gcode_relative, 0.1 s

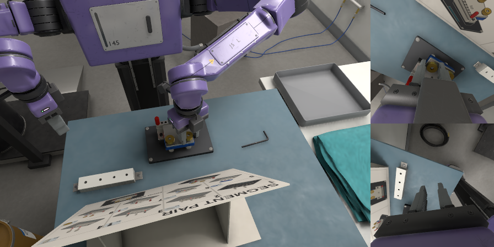R 400 -222 1043, 0 0 -100, -88 -48 0, 30. L 466 112 977, 0 0 -100, 37 -93 0, 33. Base. Camera 817 40 1537, -57 10 -81, 21 98 -2

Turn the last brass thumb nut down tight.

T2 G91 G1 X0.0 Y0.0 Z0.0 A0.0 B0.0 C-12.6 S0.4
